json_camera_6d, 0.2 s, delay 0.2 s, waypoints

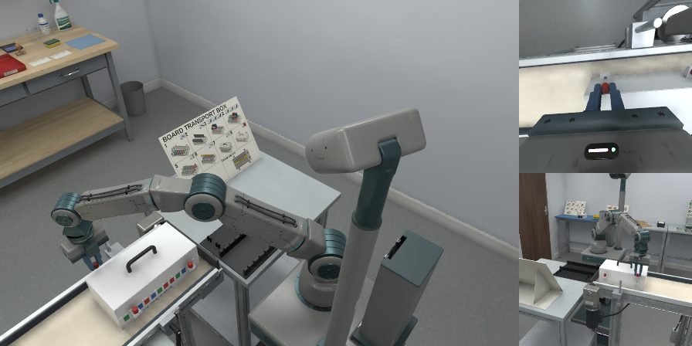R -480 264 1119, 1 76 64, 66 -49 57, 15. Base. Camera 1090, -1 -76 -65
{"arm": {"position": [-0.480, 0.264, 1.119], "rotation": [-0.753, -0.420, 0.507, 0.658, -0.489, 0.572], "gripper": 0.015}, "base": [0.000, 0.000, 0.000]}

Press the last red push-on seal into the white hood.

{"arm": {"position": [-0.480, 0.282, 1.134], "rotation": [-0.753, -0.420, 0.507, 0.658, -0.489, 0.572], "gripper": 0.000}, "base": [0.000, 0.000, 0.001]}
